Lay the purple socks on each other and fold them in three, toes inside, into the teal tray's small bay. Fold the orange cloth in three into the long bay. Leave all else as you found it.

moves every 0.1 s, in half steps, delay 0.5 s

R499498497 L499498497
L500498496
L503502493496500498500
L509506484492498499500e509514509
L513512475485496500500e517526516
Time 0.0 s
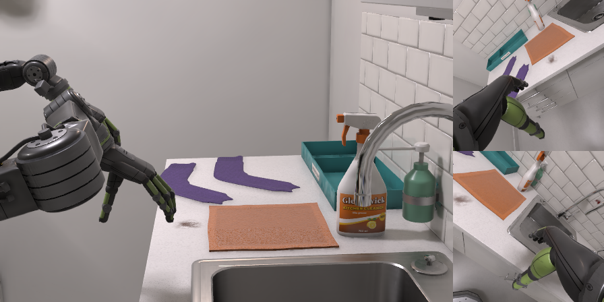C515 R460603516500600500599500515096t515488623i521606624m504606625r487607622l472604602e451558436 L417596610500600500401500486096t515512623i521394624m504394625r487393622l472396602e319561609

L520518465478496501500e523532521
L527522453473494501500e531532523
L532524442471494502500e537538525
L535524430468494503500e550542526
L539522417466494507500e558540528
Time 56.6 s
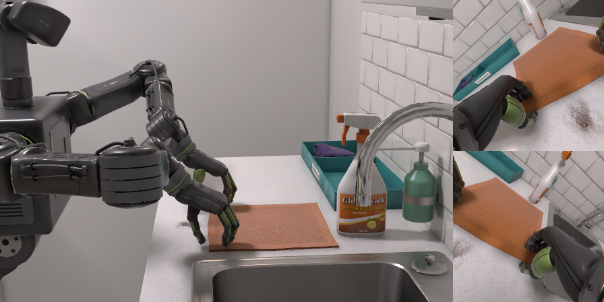C515 R493631555507600507600493505034t515523624i521571625m504572625r487572622l472574609e466571473 L491630606508600493400507496034t515478624i521429625m504429625r488428622l472426609e445563680

Rt500505500i500496500m500495500r500494500l500495500 L500504500t500496500i500504500m500505500r500505500l500505500
R503504499i500496500m500495500l500495500 L504504502i500504500r500505500l500505500
R506504501i500496500m500495500r500494500l500495500 L506504501i500505500m500505500r500505500l500505500
R507504499500500500500t500505500i500496500m500495500r500494500l500495500 L506504501t500496500i500504500m500505500r500505500l500505500
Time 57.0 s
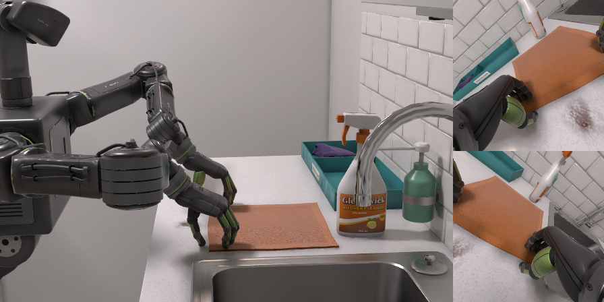C515 R492632555507599507600493504034t515523624i521571625m504572625r487572622l472574609e466572474 L491631606508599493400508496033t515478624i521429625m504429625r488428622l472426609e445564680

R504504500t501500500i500496500m500496500r500494500l500495500 L504504500i500504500m500504500r500505500l500505500
R504504500t500499500i500496500m500495500r500494500l500495500 L504504502t500496500i500504500m500504500r500505500l500505500
R504502500i500496500m500496500r500494500l500495500 L504504502t500495500i500504500m500504500r500505500l500505500
R504504500i500496500m500496500r500494499l501495500 L504504500t500495500i500505500m500504500r500505500l500505500
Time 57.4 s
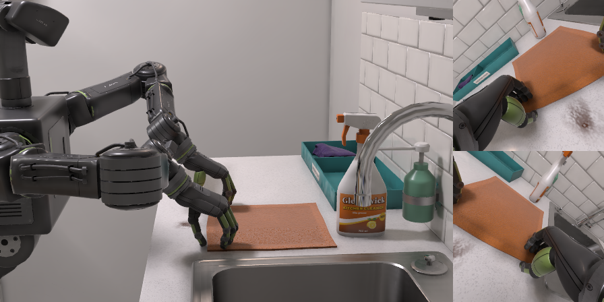C515 R493632555507600507600493504027t515525624i521567625m504567625r487566622l472569609e466572474 L492631606508599493400508496027t515476624i521433625m504433625r488433622l472431609e445564680

R504504500i500495500m500496500r500494499l501495500 L504504500t500495500i500505500m500504500r500505500l501505500
R504504500i500495500m500496501r500494500l500495500 L504504502t500495500i500505500m500504501r500505500l501505500
R505504498i500495500m500496501r500495500l500495500 L504504502t500494500i500505500m500504501r500505500l500505500
R504502500i500495500m500496501r500495500l500495500 L502504501t500494500i500505500m500504500r500506500l500505500
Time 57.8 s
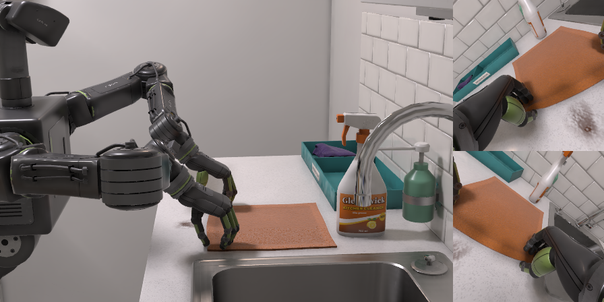C515 R494632555507600507600493504022t515525624i521562625m504561625r487559622l472562609e466572474 L493631606508599493400508496020t515473624i521438625m504439625r488439622l472437609e446564680

R504504500i500495500m500496500r500496500l500495500 L502504501t500494500i500505500m500504500r500506500l500505500
R503504499i500495500m500496501l500495500 L502506501t500493499i500505499m500504500r500505500l500505500
Ri500495499m500496501 L502506501t500491499i500506498m500504500
Rt500506499i500499499m500501500 Lt500495499i500505499m500505500
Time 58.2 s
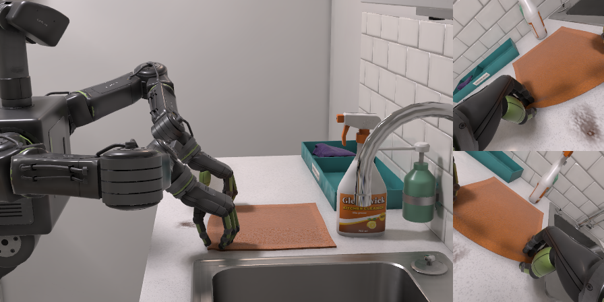C515 R495632555507600507600493504017t515523625i521556625m504555625r487552622l472556609e466572474 L494631606508599493400508496008t515468625i521444625m504444625r488445622l473444609e446564680

R498504499t501514498i499496499m500500499 Lt500493498i500502499m500501500
Rt501519496i499494498m500499499 Lt500485496i499506498m500502499
Rt501518495i499492497m500497499 Lt501478493i499509497m500503498
R494500499t502517494i499491496m500496499 L494504499t501476492i499511496m500505498
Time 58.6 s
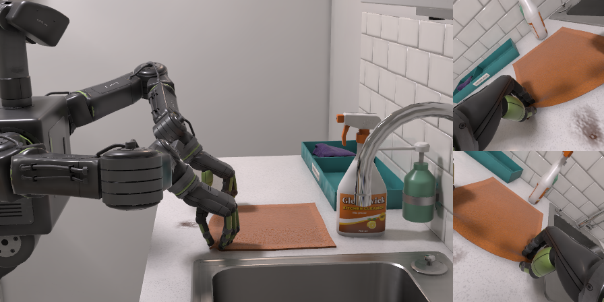C515 R497632555507599507600492504010t515524625i521550625m504549625r487547622l472550609e466572474 L495631606508599493400508496003t515467626i521449626m504449625r487452622l472450609e446564680

R490496498t502517495 L489500500
R477492497 L476496500501500503500t502477492m501505498
R462488496t502517495i500490496 L463490499t502477492i499511496
R455486497502500501500m501496499 L455486497
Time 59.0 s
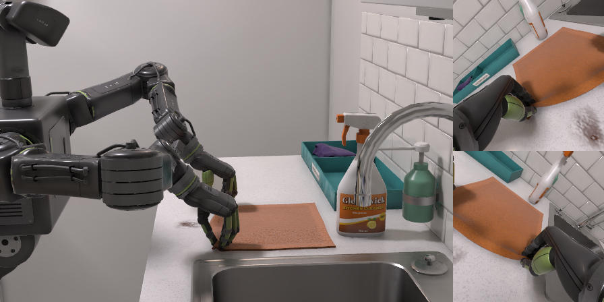C515 R497632555507599507600493504001t515532624i521548625m504548624r487546622l472549609e466572474 L496631606508599493400508496001t515466626i521449626m504450625r488453622l472451609e446564680

R453484497t502517494i500489495m501495498 L452484499
R470476500499500502500i499489495 L470478500499500502500t501477491i498512495
R496468500 L496468498498502504500m500506497e489480504
R525464502500500504500 L524462500500502504500e494472495
